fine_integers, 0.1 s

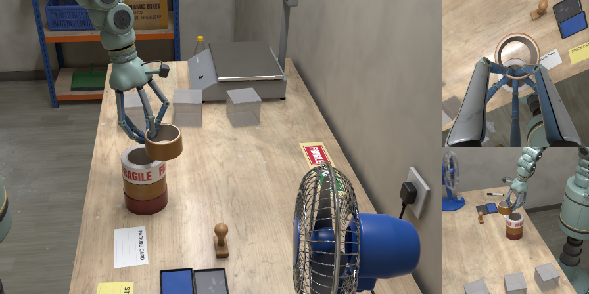R 360 366 205, 22 7 -97, -54 -82 -18, 13, tips 0 -13 188, 7 -2 192, 11 15 190, -4 6 190, -14 -5 189. Camera 1116 -323 849, -51 66 -55, 78 62 2
36024,36642,20536,-28664,8812,-2896,1311,0,-1283,18783,700,-227,19165,1072,1475,18997,-423,582,18959,-1390,-452,18850

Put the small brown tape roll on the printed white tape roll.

33280,35598,20180,-29192,8202,-2960,0,0,-1113,18720,-906,291,18380,365,541,18579,248,-340,18442,-575,-212,18526
